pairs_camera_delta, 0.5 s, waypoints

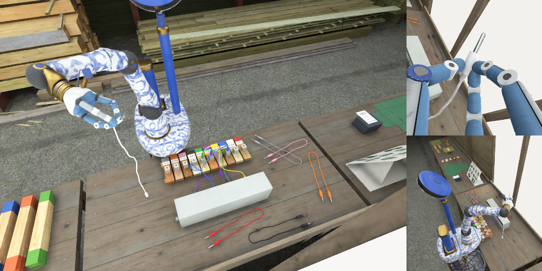R -260 -39 597, 84 53 -3, -45 68 -58, 5, tips 0 -22 146, 7 1 148, -3 1 145. Base. Camera 1092, -3 -64 -77

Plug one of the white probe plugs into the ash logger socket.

position x=+2 y=+14 z=+17 grip=+11 thumb thumb_x=+0 thumb_y=+19 thumb_z=-9 index index_x=-28 index_y=-13 index_z=-22 middle middle_x=+22 middle_y=-13 middle_z=-18 | base forward=+0 left=+0 turn_left=+0.0
